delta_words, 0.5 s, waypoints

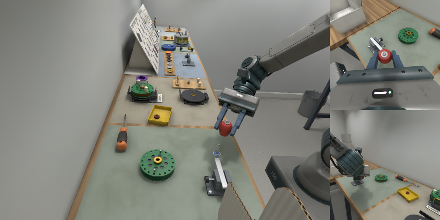R 200 375 485, -46 58 -67, -82 0 57, 38. Camera 1348, 3 55 84, 100 -6 0

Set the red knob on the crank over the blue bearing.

R right 2 up 3 near 9 ccw 1 close 10
